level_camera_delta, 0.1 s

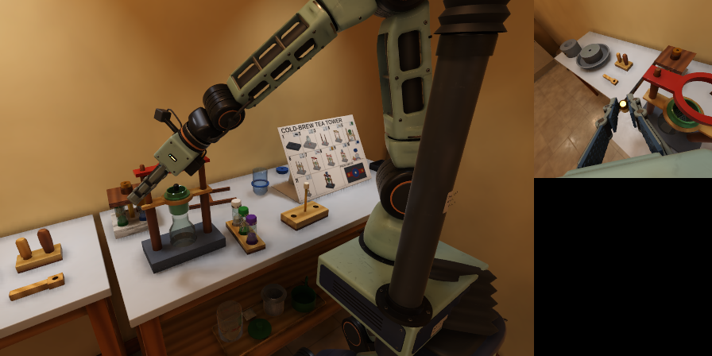R -285 293 591, -72 69 9, 13 0 99, 20. Base. Camera 1278, 0 40 92, 100 1 0

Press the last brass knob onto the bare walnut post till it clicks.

R496459517500518500480 B500500500
